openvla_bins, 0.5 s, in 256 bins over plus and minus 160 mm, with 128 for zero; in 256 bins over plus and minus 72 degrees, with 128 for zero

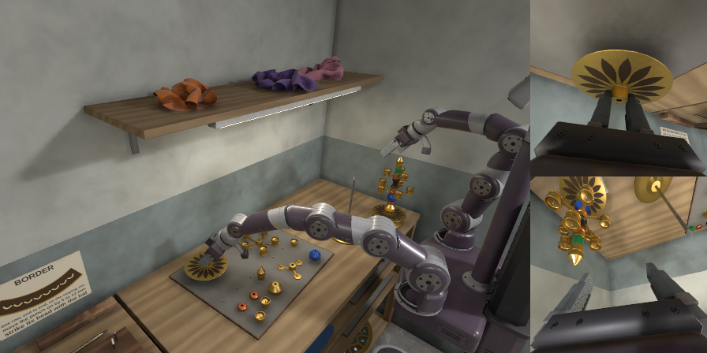R 529 -106 1323, -35 49 80, -83 22 -50, 94. L -216 302 1152, -59 63 51, -31 41 -86, 27. Base. Camera 843, 2 -90 -43

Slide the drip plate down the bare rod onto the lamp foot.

128 128 128 128 128 128 255 198 66 133 128 138 133 3 128 128 128
